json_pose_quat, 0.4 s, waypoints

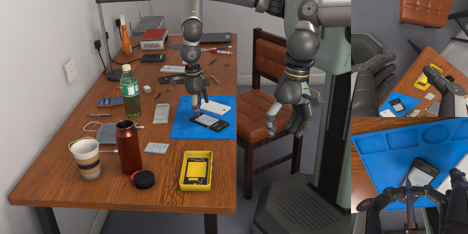R 490 -180 65, -5 4 -100, -59 -81 0, 5, tips 0 -13 129, 23 81 144, 0 10 131, -23 81 144. L 472 291 216, 18 0 -98, 98 -1 18, 52, tips 0 36 145, 23 -34 146, 0 -34 146, -23 -34 146. Base. Camera 1056 971 770, -33 -80 -49, -90 42 -8
{"right": {"position": [0.490, -0.180, 0.065], "rotation": [0.009, -0.951, 0.309, 0.031], "gripper": 0.005, "thumb": [0.000, -0.013, 0.129], "index": [0.023, 0.081, 0.144], "middle": [0.000, 0.010, 0.131], "ring": [-0.023, 0.081, 0.144]}, "left": {"position": [0.472, 0.291, 0.216], "rotation": [0.063, 0.709, 0.699, 0.067], "gripper": 0.052, "thumb": [0.000, 0.036, 0.145], "index": [0.023, -0.034, 0.146], "middle": [0.000, -0.034, 0.146], "ring": [-0.023, -0.034, 0.146]}, "base": [0.000, 0.000, 0.000]}

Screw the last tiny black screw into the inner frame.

{"right": {"position": [0.494, -0.182, 0.065], "rotation": [-0.007, -0.991, -0.132, 0.034], "gripper": 0.000, "thumb": [0.000, 0.008, 0.112], "index": [0.023, 0.082, 0.144], "middle": [0.000, -0.024, 0.098], "ring": [-0.023, 0.082, 0.144]}, "left": {"position": [0.472, 0.292, 0.216], "gripper": 0.053, "middle": [0.000, -0.034, 0.147], "ring": [-0.023, -0.034, 0.147]}}
